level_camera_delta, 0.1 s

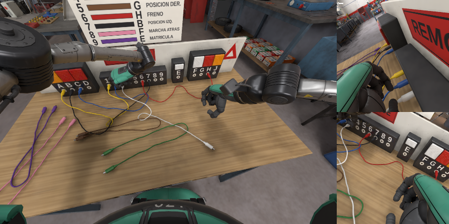R 137 341 276, -24 97 -6, -25 0 97, 13, tips 17 27 107, 17 66 108, 7 44 74, -10 40 66, -21 39 59. L -236 393 476, -25 95 18, 96 21 20, 6, tips 15 -32 106, 18 -62 108, 6 -44 63, -10 -43 56, -22 -42 51. Base. Head 0 46. Camera 454, 0 79 61, 100 0 0

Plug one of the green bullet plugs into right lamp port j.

R440507488500477501499t500500500i500500500m500500500r500500500l500500500 L485476469501516496506t501504500i499496499m500500507r500502507l500501504 B500500500
